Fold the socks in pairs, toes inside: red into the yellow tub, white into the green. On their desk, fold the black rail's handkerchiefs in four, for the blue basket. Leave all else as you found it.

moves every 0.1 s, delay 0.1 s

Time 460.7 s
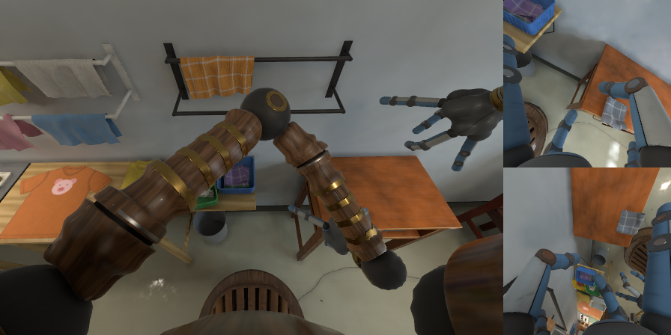C554 R621606356478592533436512424044t500468679i644500660m500532679r354500658e663528233 L570670317499572569526433570066t500543679i646500658m500457679r354500658e506570334 E500554

R460465509504496495500e504509525 L517516491502500499500
R459466509504496495500e504509529 L517516492502500499500
R458467509503496495500e500500534 L517515492502500499500
R456469509503496495500e499500539 L517515492502500499500
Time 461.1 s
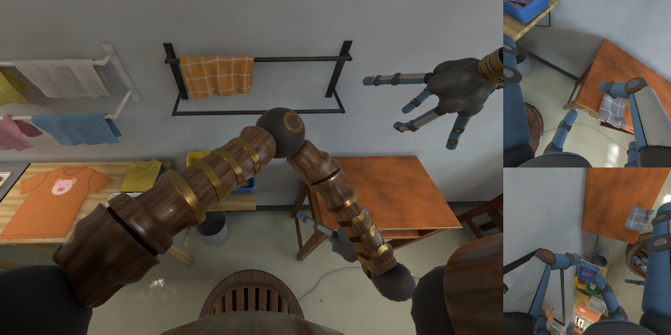C554 R605590361483592537442521421044t500468679i644500660m500532679r354500658e664530243 L578677313499570572525431568066t500543679i646500658m500457679r354500658e514577327 E500554

R455471510504496495500e495494539 L517514493502500499500
R454473510504496495500e493493541 L517514494502500499500
R454476510503496495500e490493545 L517513494503500499500
R455479510503496495500e487491544 L516513495
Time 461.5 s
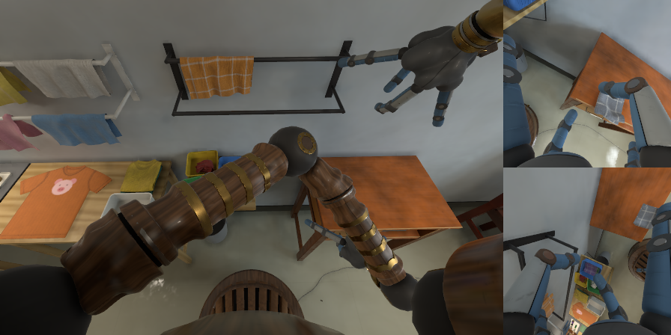C554 R586578366489591540449530419044t500468679i644500660m500532679r354500658e662526260 L586684311499568574524429566066t500543679i646500658m500457679r354500658e520583319 E500555

R456483510504496495500e486498547 L516513495502500499500
R456485510504496495500e484499547 L516512497502500498500
R458489511503497496500e482503549 L515513497502500499500
R459492512502498497500e481504547 L515512498502500499500
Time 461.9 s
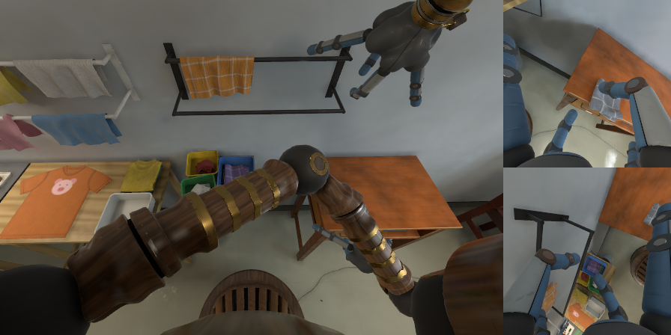C554 R567570371494589544456537418044t500468679i644500660m500532679r354500658e655523281 L594690309499565576523426563066t500543679i646500658m500457679r354500658e525588310 E500554

R460494513502498498500e479511549 L515511498
R460495513502498498500e477508545 L515511498501501499500
R460496514 L515511498501501499500e505517484
R460495513501499499500e472501537 L513511498501500499500e504518484
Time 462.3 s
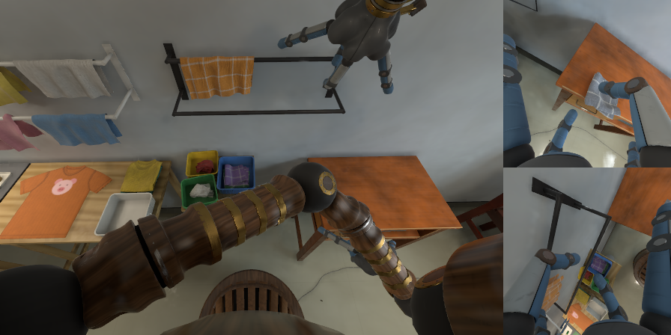C554 R550568377496589546460541418044t500468679i644500660m500532679r354500658e645524303 L601696309499563577522425562066t500543679i646500658m500457679r354500658e529593302 E500555

R461495514502499498500e472510539 L512510498501500499500
R462497514 L513509499501500499500
R463497515501499499500 L513510499501500499500
R463496514502498499500 L512509499
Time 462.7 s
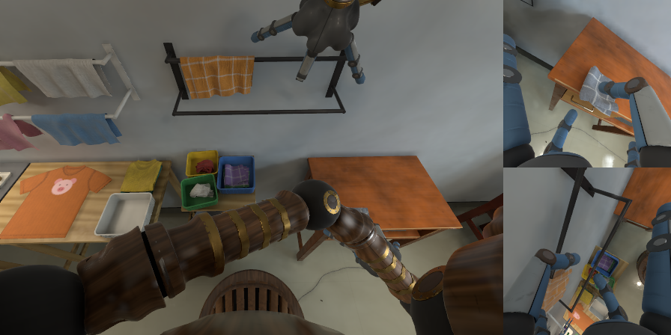C554 R534566384497588547462543418044t500468679i644500660m500532679r354500658e631524319 L607700309499562578522424561066t500543679i646500658m500457679r354500658e532599295 E500555

R464496514502499499500 L511509499501501499500
R464497515502499499500e470505525 L511508499502501499500
R465498515501499499500e469513527 L511508500
R466498515501499499500e470509523 L511508500501500499500
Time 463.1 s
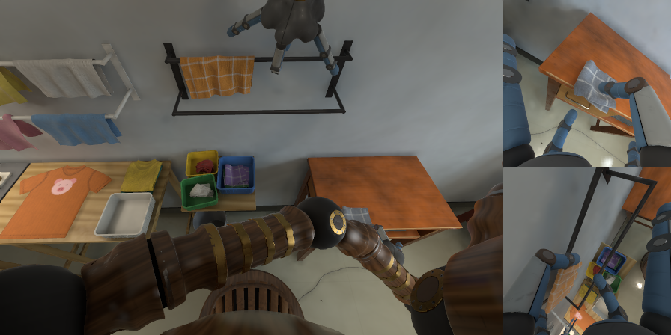C554 R518565392498588548464544418044t500468679i644500660m500532679r354500658e617522330 L613704309499560580521422559066t500543679i646500658m500457679r354500658e534604287 E500555

R468498514502499499500 L511507500
R468498513502499499500 L510506499
R468499512502499499500 L509506499501500500500
R471499512 L508505500
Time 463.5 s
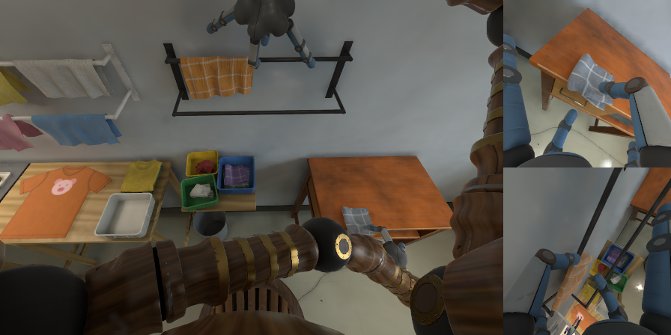C554 R505565399499587549466546418044t500468679i644500660m500532679r354500658e603524339 L618708309498560580521422559066t500543679i646500658m500457679r354500658e536608277 E500554

R482499507 L504503500501501499500
hold
hold
hold
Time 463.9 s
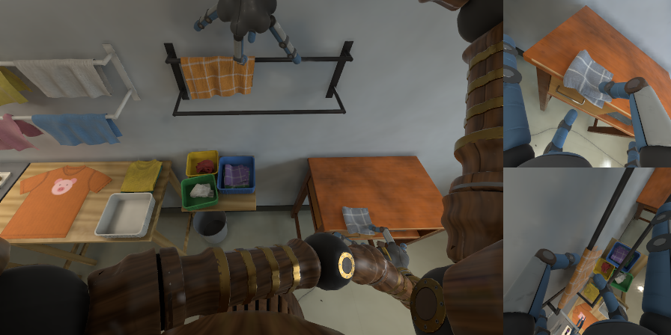C554 R497565402500587550466547418044t500468679i644500660m500532679r354500658e595524342 L621710310499559581521421558066t500543679i646500658m500457679r354500658e536611271 E500555

hold
hold
R497499498
R497499498 L498498499
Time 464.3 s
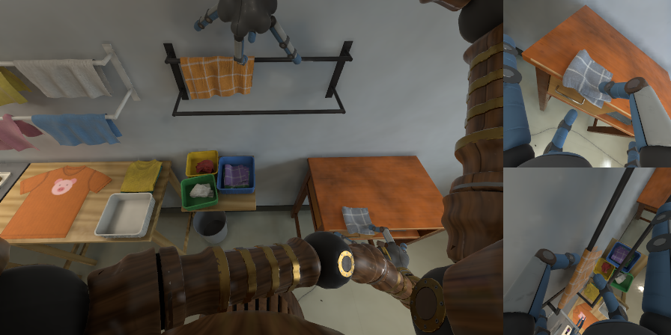C554 R497564402499587550466547418044t500468679i644500660m500532679r354500658e595524342 L620710310499559581521421558066t500543679i646500658m500457679r354500658e536611271 E500554

hold
hold
hold
L499502502
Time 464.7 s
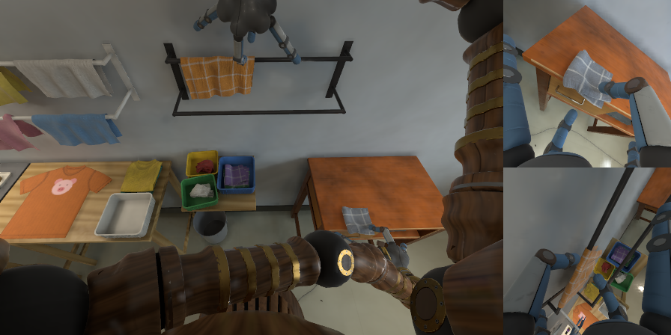C554 R497564402499587550466547418044t500468679i644500660m500532679r354500658e595524342 L620710310499559581521421558066t500543679i646500658m500457679r354500658e536611272 E500554

L499504506
L499505508
R498500499 L500505510
L499504510
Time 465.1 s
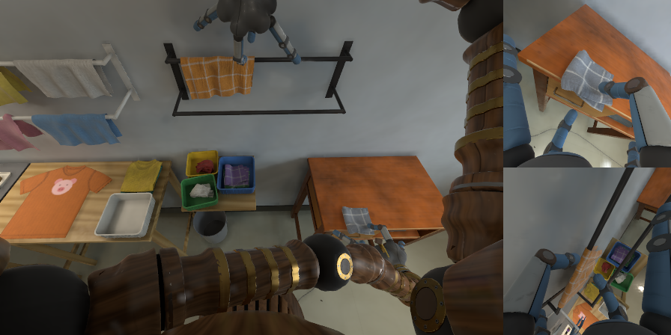C554 R497564402499587550466547418044t500468679i644500660m500532679r354500658e595524342 L621712313499559581521421558066t500543679i646500658m500457679r354500658e536612270 E500554

L499503511
L499501512
L499501510
L499500510
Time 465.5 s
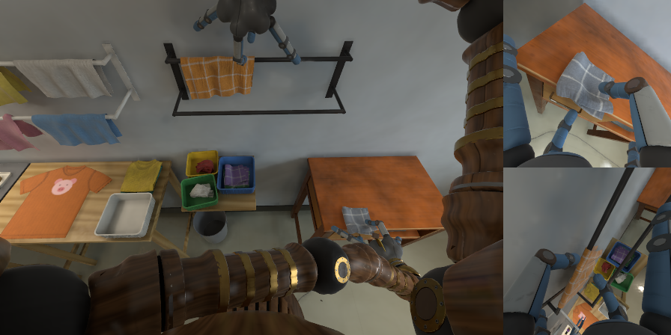C554 R497565402499587550466547418044t500468679i644500660m500532679r354500658e595524342 L621714318499559581521421558066t500543679i646500658m500457679r354500658e535615269 E500555

L498499508
L498498505
hold
hold
